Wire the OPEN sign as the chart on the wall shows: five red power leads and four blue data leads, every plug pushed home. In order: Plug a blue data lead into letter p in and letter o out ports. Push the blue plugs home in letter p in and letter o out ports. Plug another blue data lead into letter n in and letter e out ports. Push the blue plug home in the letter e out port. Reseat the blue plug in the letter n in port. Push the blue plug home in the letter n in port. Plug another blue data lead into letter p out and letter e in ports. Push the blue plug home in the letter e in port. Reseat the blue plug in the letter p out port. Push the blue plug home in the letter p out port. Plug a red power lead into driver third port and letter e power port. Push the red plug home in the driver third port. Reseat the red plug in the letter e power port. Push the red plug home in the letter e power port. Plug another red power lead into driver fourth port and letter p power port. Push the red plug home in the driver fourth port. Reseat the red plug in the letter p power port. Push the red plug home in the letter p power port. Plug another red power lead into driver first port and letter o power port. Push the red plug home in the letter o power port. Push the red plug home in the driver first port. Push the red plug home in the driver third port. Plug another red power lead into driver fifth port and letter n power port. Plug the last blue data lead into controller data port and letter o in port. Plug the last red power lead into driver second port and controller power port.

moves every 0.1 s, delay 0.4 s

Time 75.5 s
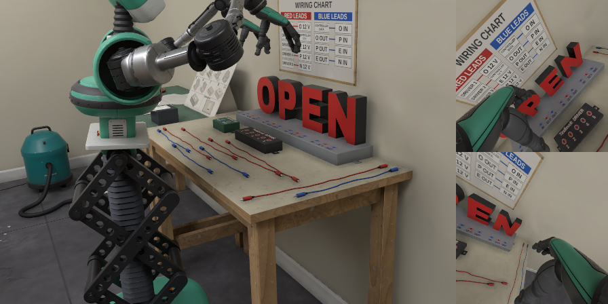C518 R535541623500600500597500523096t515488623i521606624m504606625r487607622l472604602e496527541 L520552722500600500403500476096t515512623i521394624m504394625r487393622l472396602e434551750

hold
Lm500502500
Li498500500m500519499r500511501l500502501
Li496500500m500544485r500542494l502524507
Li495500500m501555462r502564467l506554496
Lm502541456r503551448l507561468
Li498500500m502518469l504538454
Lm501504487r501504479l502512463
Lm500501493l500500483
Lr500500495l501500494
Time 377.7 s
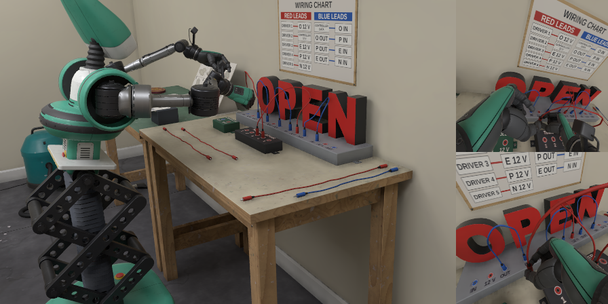C518 R514608747515571569598500478000t515536624i516558625m507545563r490543556l478542551e477580634 L488575760548562438421499438011t515472624i515434625m506456574r490460566l479461560e365574785

L482511495
L488508496501500501500
L493504498
hold
hold
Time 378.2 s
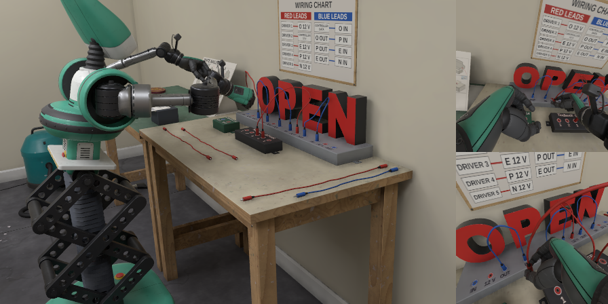C518 R514608747516571569598500478000t515536624i516558625m507545563r490543556l478542551e477579634 L469582761548570447426500433011t515472624i515434625m506456574r490460566l479461560e346573785

hold
R500500499
R501500498 B500502500
R502500496 B500504500
R502499495 B500506500
R503499493 B500508500
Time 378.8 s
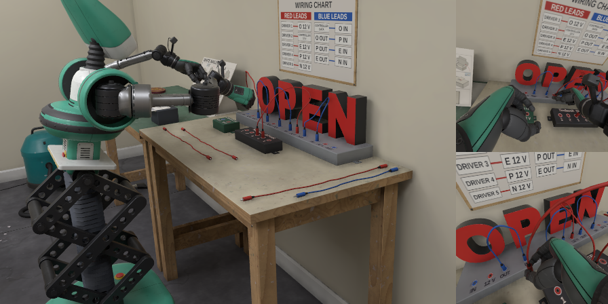C518 R514608747516571569598500478000t515536624i516558625m507545563r490543556l478542551e477579634 L465585760548571448426500433011t515472624i515434625m506456574r490460566l479461560e343573784

R504500491 B501510500
R505500489 B501512500
R506500488 L500500500 B500513500
R506500488 B500514500
R506499486 B501515500
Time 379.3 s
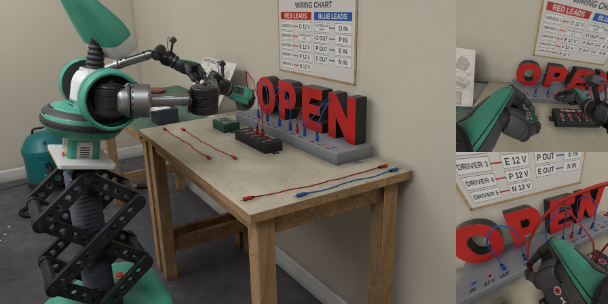C518 R514608746516571569598500478000t515536624i516558625m507545563r490543556l478542551e477579634 L464585763548571448426500433011t515472624i515434625m506456574r490460566l479461560e341573787

R507499486 B501515500
R508500486e502497487 B500515500
R507500485 B500516500
R506499485 B501516500
R506500487 B501515500
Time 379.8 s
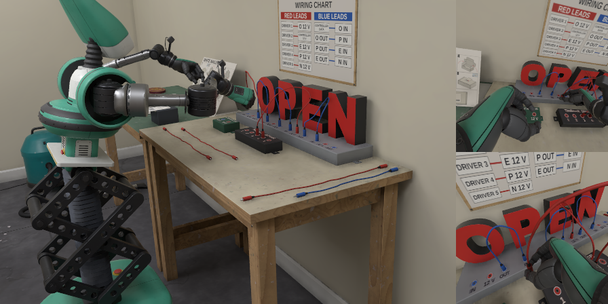C518 R514608746516570569598500478000t515536624i516558625m507545563r490543556l478542551e475580634 L461584769548571448426500433011t515472624i515434625m506456574r490460566l479461560e338573793

R507500488 B500514500
R507500488 B500513500
R505499489 B501512500
R504499490 B501510500
R504500493 B500508500
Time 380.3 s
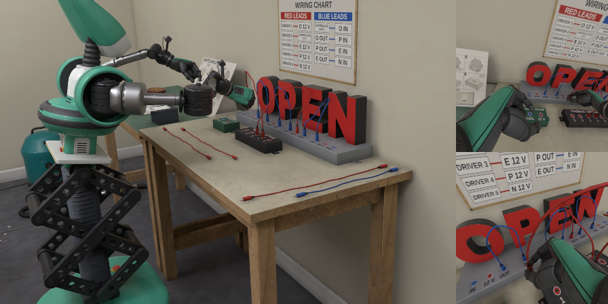C518 R514608746516571569598500478000t515536624i516558625m507545563r490543556l478542551e472579634 L457585777548571448426500433011t515472624i515434625m506456574r490460566l479461560e335573801

R503500494 B500506500
R502499495 B500504500
B500502500
hold
hold
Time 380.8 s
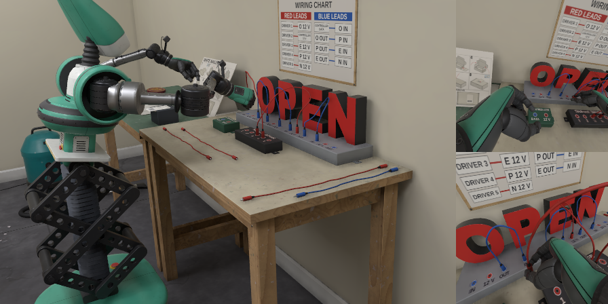C518 R514609747516571569598500478000t515536624i516558625m507545563r490543556l478542551e469580635 L455585782548571447426500433011t515472624i515434625m506456574r490460566l479461560e332573806

R503500499500504500500
R506500497500509500500
R508500496500513500500
R510500495500516501500
R511499495500518501500
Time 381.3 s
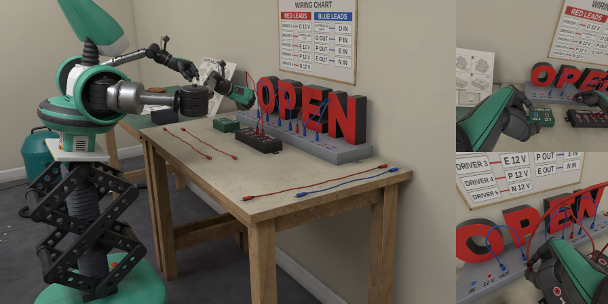C518 R514609746516571569598500478000t515536624i516558625m507545563r490543556l478542551e469580635 L454585783548571448426500433011t515472624i515434625m506456574r490460566l479461560e331573807

R512499494499519501500
R512500495499518500500e498496521
R511499495500518500500e498495522
R511499495500518500500
R512501496499517501500
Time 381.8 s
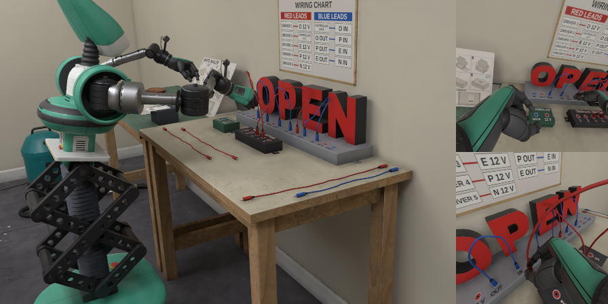C518 R519609744531571563589501454000t515536624i516558625m507545563r490543556l478542551e469580641 L454585783548571448426500433011t515472624i515434625m506456574r490460566l479461560e331573807

R512502498499514501500
R509502500500511500500
R506503501500506500500
R504503501500503500500
hold
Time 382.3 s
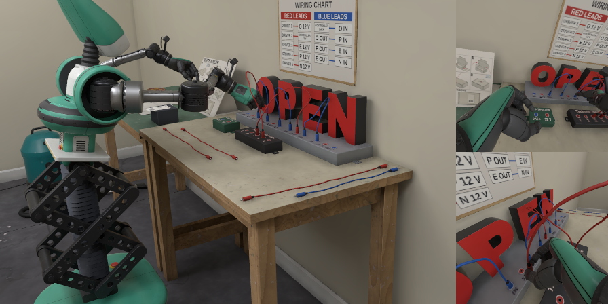C518 R527609741549572549569502428000t515536624i516558625m507545563r490543556l478542551e467579653 L454585783548571448426500433011t515472624i515434625m506456574r490460566l479461560e331573807

hold
hold
hold
hold
R500499500
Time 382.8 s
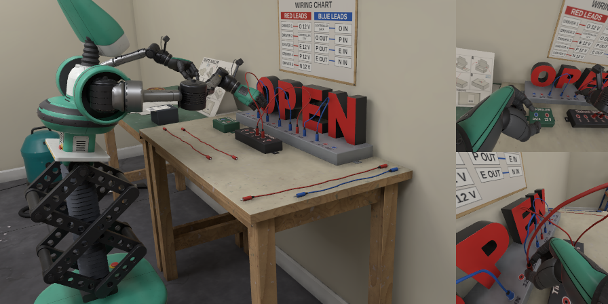C518 R530610741554572543560502420000t515536624i516558625m507545563r490543556l478542551e465580659 L454585783548571448426500433011t515472624i515434625m506456574r490460566l479461560e331573807

hold
R500499501
hold
Rt503514496
R501500500
R508506505
R515513510
R518520513
R517525512500500499500
R511523508
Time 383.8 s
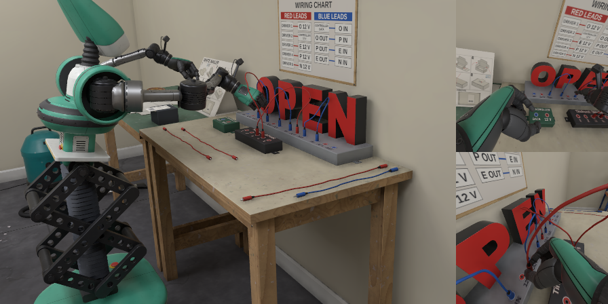C518 R531610741554572543561502420000t516536624i516558625m507545563r490543556l478542551e465580660 L454585783548571448426500433011t515472624i515434625m506456574r490460566l479461560e331573807

R505517503
R501509501
R500505500
Rt501513495
hold
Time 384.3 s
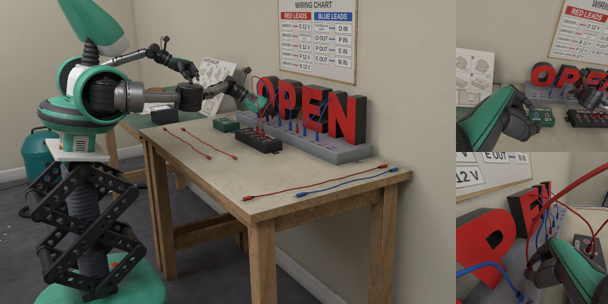C518 R539621747554572543560502420000t517536624i516558625m507545563r490543556l478542551e461584670 L454585783548571448426500433011t515472624i515434625m506456574r490460566l479461560e331573807

hold
hold
hold
hold
hold
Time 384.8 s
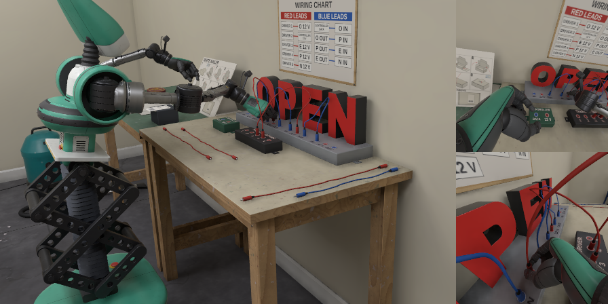C518 R539624747555572543560502420000t516536624i516558625m507545563r490543556l478542551e460585671 L454585783548571448426500433011t515472624i515434625m506456574r490460566l479461560e331573807

R500501499498500499500
R500502498
R500504498498500499500
R500504499e499498501
R499504500
R500504500
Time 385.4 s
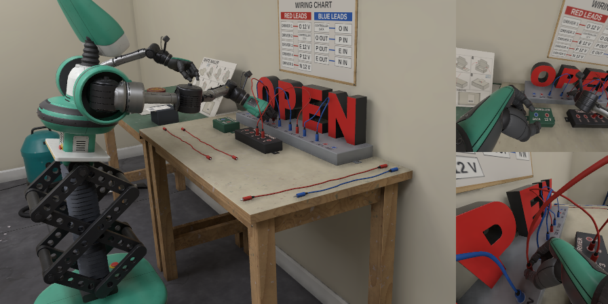C518 R539624747555572542561500420000t516536624i516558625m507545563r490543556l478542551e460585671 L454585783548571448426500433011t515472624i515434625m506456574r490460566l479461560e331573807

R500504500
Rt499513495
hold
hold
hold
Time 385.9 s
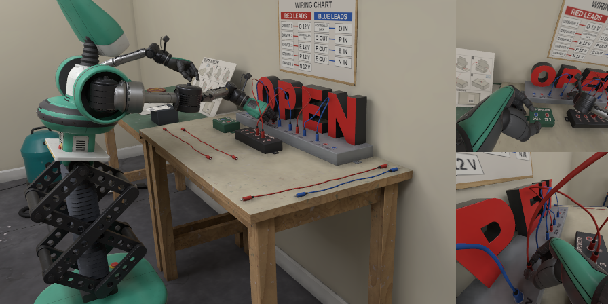C518 R539626746556572541560499420000t517536624i516558625m507545563r490543556l478542551e459585672 L454585783548571448426500433011t515472624i515434625m506456574r490460566l479461560e331573807

hold
hold
hold
hold
R500504501
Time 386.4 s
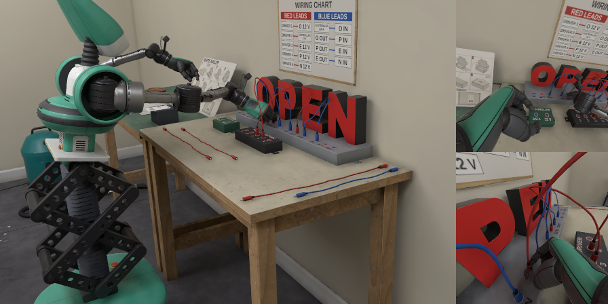C518 R539626746556572541560499420000t517536624i516558625m507545563r490543556l478542551e459585672 L454585783548571448426500433011t515472624i515434625m506456574r490460566l479461560e331573807

R500505501
R499505501t497513496
R498506501
R498506500
hold
R500506499
R501506500
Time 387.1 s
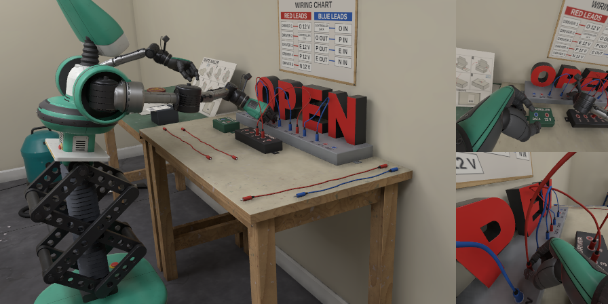C518 R539626746556572541560499420000t517537624i516558625m507545563r490543556l478542551e459585672 L454584783548571448426500433011t515472624i515434625m506456574r490460566l479461560e331573807

hold
R500505501
hold
hold
hold
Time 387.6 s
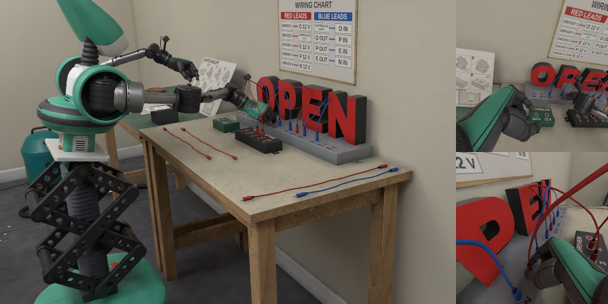C518 R539626746556572541560499420000t516536624i516558625m507545563r490543556l478542551e459585672 L454585783548571448426500433011t515472624i515434625m506456574r490460566l479461560e331573807

hold
R500502500t499510497i502490497
R500500500t499503499i500497499
Rt500499500i500501500
R500500500t500499500
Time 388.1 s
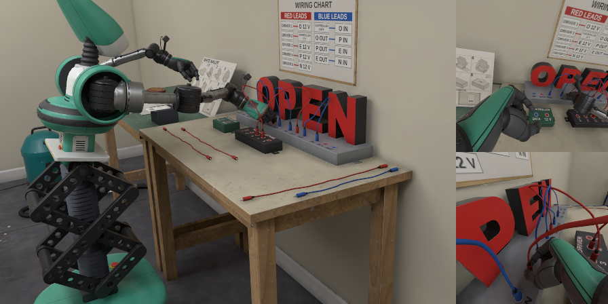C518 R539626746556572541560499420000t516536624i516558625m507545563r490543556l478542551e459585672 L454585783548571448426500433011t515472624i515434625m506456574r490460566l479461560e331573807

R499496499501500500500t500498500i500502500
R498492498t500498500i500502500
R498489498501500499500i499502500
R498489498501500499500i499501500
R499492499
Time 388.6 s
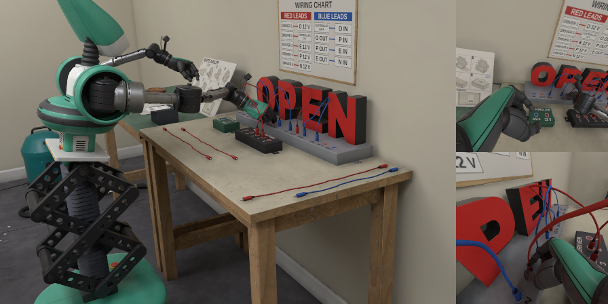C518 R539626746556572541560499420003t516534624i516559625m507545563r490543556l478542551e459585671 L454585783548571448426500433011t515472624i515434625m506456574r490460566l479461560e331573807

R500496499501500500500t500498500i500501500m500499505r500498504l500499504
Rt499498500m500499504r500499503l500499503
Ri500501500m499499508r500498507l501498506
Ri500501500r500499504l500499503
Rr500500504l500500503
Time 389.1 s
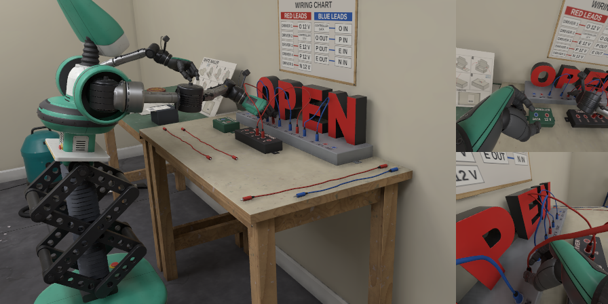C518 R538621746556571542560499420006t516533624i515561625m507545563r490543556l478542551e461584669 L454584783548571448426500433011t515472624i515434625m506456574r490460566l479461560e331573807

Rt500503500i500498500m500500504r500499504l501500503
R500501501t500505500i500496500
Rl501499502
R500501501t499505500i500496500
Rt500504500i501496500
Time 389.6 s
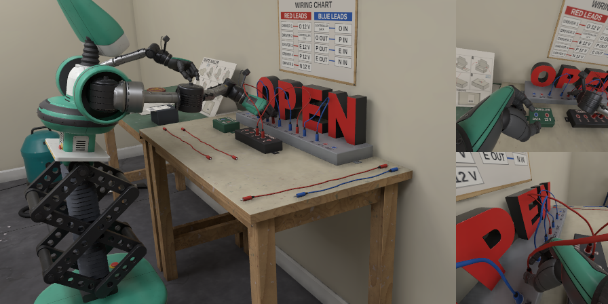C518 R538621745556571543560500420008t515531624i516563625m506543571r490541563l478540557e461584668 L454585783548571448426500433011t515472624i515434625m506456574r490460566l479461560e331573807

Rt500504500i501496500
Rt500499500i501495500
Rt500504499i500497499
Rt501509497i501493497m500500498r500501498l500501498
Rt501511496i501493497m500500497r500500497l501500497
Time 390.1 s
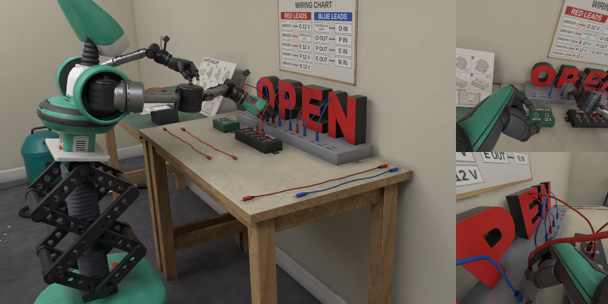C518 R538622746556571543560500420000t515537625i516558625m506543574r490540566l479539560e461584669 L454585783548571448426500433011t515472624i515434625m506456574r490460566l479461560e331573807

Rt501513496i502490497m500500497
Ri502489496m500500497r500500497l501500497
Rt500508498i501493498m500500497r500500497
Rm500500497l500500498
Rm500500497r500500497l500500498
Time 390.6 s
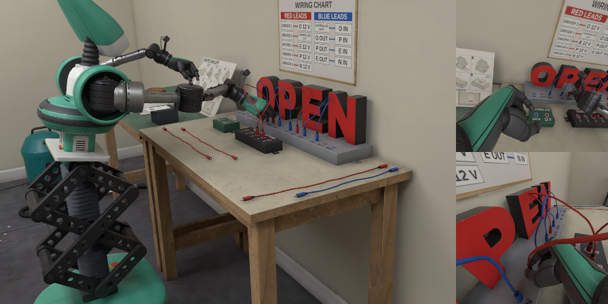C518 R538622746556571543560500420000t516538624i516556625m506543572r490540564l479539558e461584669 L454585783548571448426500433011t515472624i515434625m506456574r490460566l479461560e331573807

Rm500500497l500500498
hold
Ri501492497m500500497r500501498l500501498
R502501500
R503502501
R502505500m500501499r499501499l500501499
R501507500t500510497i501491497
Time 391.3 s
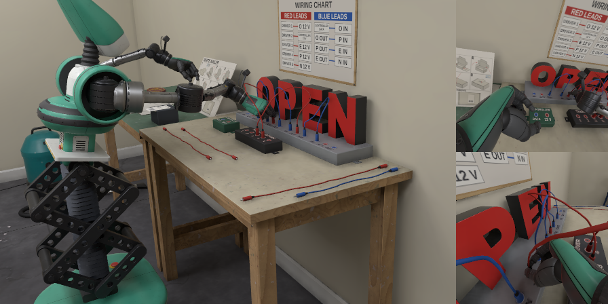C518 R538622746556571543560500420000t516539624i517556626m506544566r490540559l479539553e461584669 L454585783548571448426500433011t515472624i515434625m506456574r490460566l479461560e331573807

R501509499t500512496i501489496m500501499r500501499l500501499
R501511499499500501500t500514495i502487495r500501499
R500513500t499515494i502486494
R500514501t499517494i503484494r500501499
R500514501t498517493
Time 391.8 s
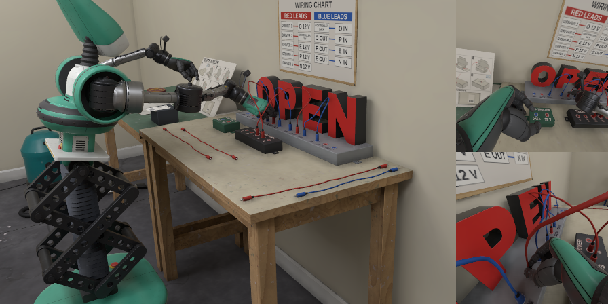C518 R539622746557570543561500420000t517539625i517556625m507544563r490541557l478541551e460584670 L454584783548571448426500433011t515472624i515434625m506456574r490460566l479461560e331573807

R500514501
Ri501483493
hold
hold
hold
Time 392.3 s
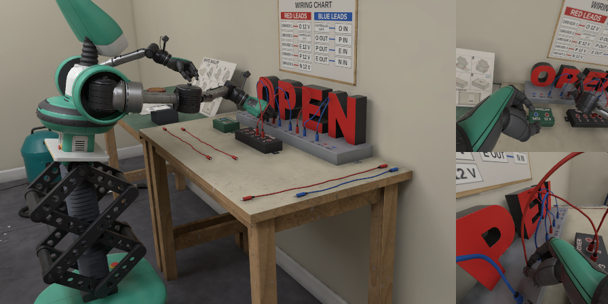C518 R539623746557570543560499420000t520540624i519556626m507545563r490543556l478542551e460585670 L453584783548571448426500433011t515472624i515434625m506456574r490460566l479461560e331573807

hold
hold
hold
hold
hold
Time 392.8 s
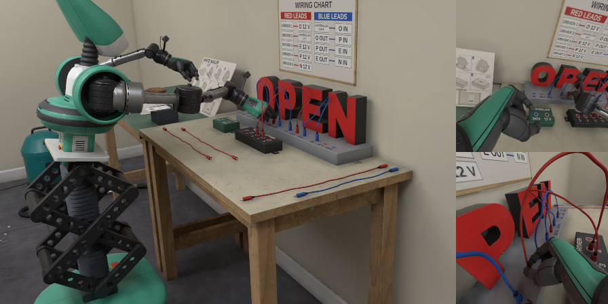C518 R539624746557570543560499420000t520540624i518556625m507545563r490543556l478542551e460585670 L454584783548571448426500433011t515472624i515434625m506456574r490460566l479461560e331573807

hold
hold
hold
hold
R500505500
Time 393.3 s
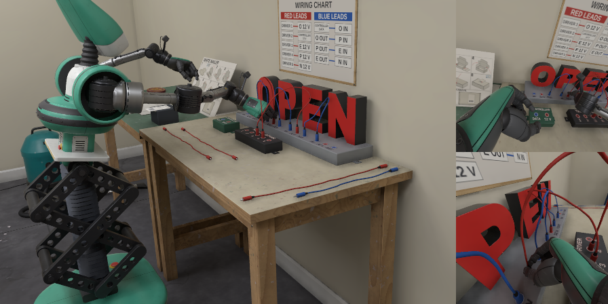C518 R539624746557570543560499420000t520540624i518556625m507545563r490543556l478542551e460585670 L454584783548571448426500433011t515472624i515434625m506456574r490460566l479461560e331573807

R500500500t497510496i500489495m500500502r500499502l500499501
R500500500t497498499i499500499m500499507r500498506l501498506
R499500500t497490500i498509500m500500507l501498505
R495497497t497489500i498510500m500499504
R491493494t497489501i498510501m500500502r500500502l500500502e506495487
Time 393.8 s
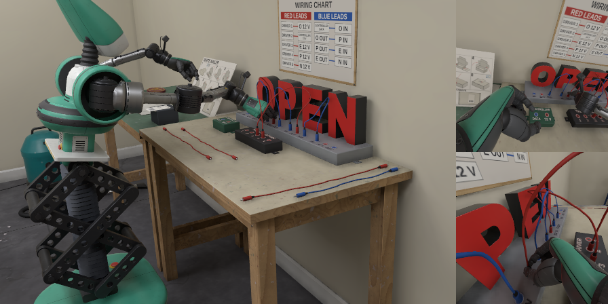C518 R539623746557570543561500420000t519540624i518556625m507545563r490543556l478542551e460585670 L454585783548571448426500433011t515472624i515434625m506456574r490460566l479461560e331573807

R482491491t499496500i499504500m500500502r500500502e509495481
R473491491i500500501l500500502e509497480
R471489495t500501500i500499500m500500502r500500502l500500502e506498485
R474487499500500500500m500500502r500500502e503496492
R482490501r500500502
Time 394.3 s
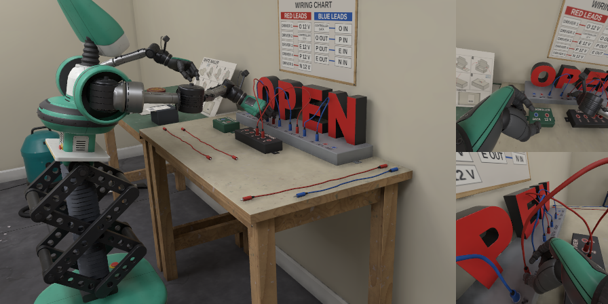C518 R536621744556571543561500420013t515527624i515566625m507544570r490541562l479539557e462584667 L454584783548571448426500433011t515472624i515434625m506456574r490460566l479461560e331573807

R492495500m499500502l501500501
R498499500
Rm500500501
hold
R499499500
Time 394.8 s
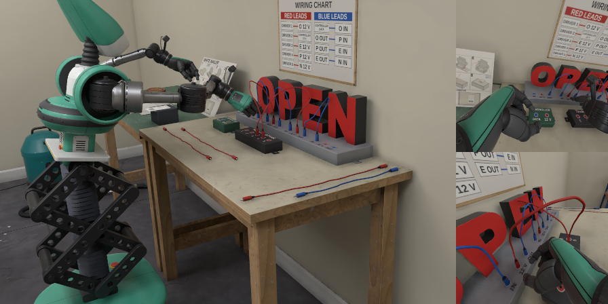C518 R523616742556571543561500420012t515528624i515566625m507544573r490541565l478539559e465582660 L454584783548571448426500433011t515472624i515434625m506456574r490460566l479461560e331573807

R498499499
R493500493497498501500 L499503499503500502500
R487501486493495502500 L498507498507501505500
R483501480489493502500 L496510497511502507500
R481500476486491502500 L496510497513502508500
R482499476484490503500e506490477 L496510497513501509500
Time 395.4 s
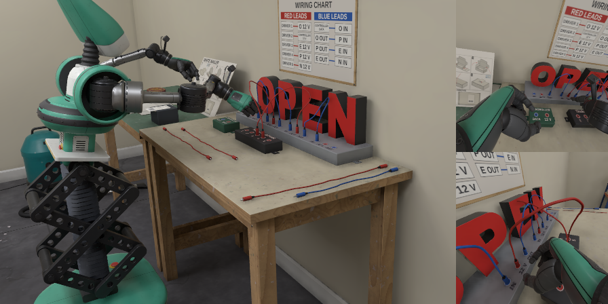C518 R523616742556571543561500421012t515528624i515566625m507544574r490541566l479539559e465582660 L454585783548571448426500433011t515472624i515434625m506456574r490460566l479461560e331573807

R485497476484490503500 L496509497512501509500
R488496477484490503500 L496508497512502508500
R490496478484491504500 L496507497512502508500
R491496479485491504500 L496506497512501508500
R491496479485490503500 L497506497511501508500
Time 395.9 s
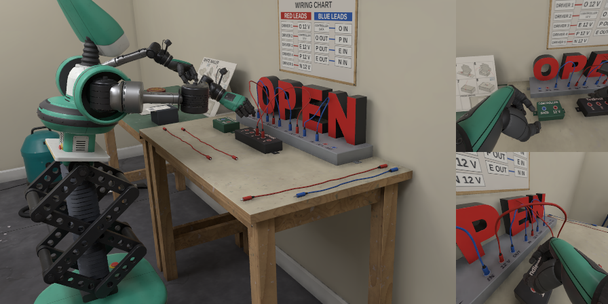C518 R514616731548581534571486431012t515528624i515566625m507544574r490541566l479539559e468580649 L452590783537585462425503434011t515472624i515434625m506456574r490460566l479461560e336573808

R492496479484490503500 L497507497511502509500
R493497479484490503500 L496508497512502508500
R493497479485490503500e499488484 L496508498512501508500
R494497479485491503500 L496508497512501508500
R494498479485491503500 L496509496512502508500
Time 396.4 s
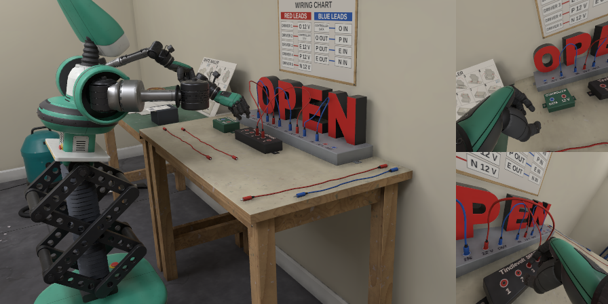C518 R507615718537592515585473454012t515528624i515566625m507544574r490541566l479539559e469574636 L449595782521596483422506438011t515472624i515434625m506456574r490460566l479461560e345572808

R494500478484490503500 L496511497512502509500
R496500479484490503500 L497510497513501509500
R496501479485491503500 L496511497513501509500
R495502479485491503500 L496513497512502508500e516497497
R495503479485490503500 L496514497512502508500
